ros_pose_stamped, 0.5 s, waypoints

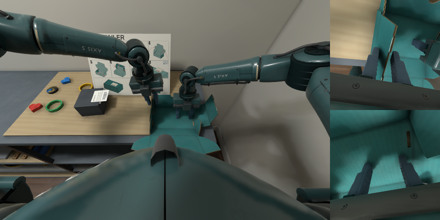R 447 -91 25, -15 0 -99, -2 -100 0, 50. L 448 50 128, 1 -15 -99, -2 -99 15, 23. Base. Head 0 52. Camera 102 0 511, 62 0 -79, 0 -100 0
right_pose: {position: {x: 0.4472, y: -0.0910, z: 0.0249}, orientation: {x: -0.997, y: 0.009, z: 0.077, w: 0.001}}
right_gripper: {position: 0.0495}
left_pose: {position: {x: 0.4482, y: 0.0498, z: 0.1285}, orientation: {x: 0.997, y: -0.011, z: 0.006, w: 0.073}}
left_gripper: {position: 0.0226}
base: {forward: 0.0000, left: 0.0000, turn_left: 0.000}
head: {pan: 0.000, tilt: 0.906}

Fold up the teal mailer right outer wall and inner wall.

right_pose: {position: {x: 0.4470, y: -0.0913, z: 0.0116}, orientation: {x: -0.997, y: 0.009, z: 0.079, w: 0.004}}
left_pose: {position: {x: 0.4316, y: 0.0734, z: 0.1883}, orientation: {x: 0.909, y: -0.405, z: 0.067, w: 0.072}}
left_gripper: {position: 0.0850}
base: {forward: 0.0004, left: -0.0004, turn_left: 0.000}
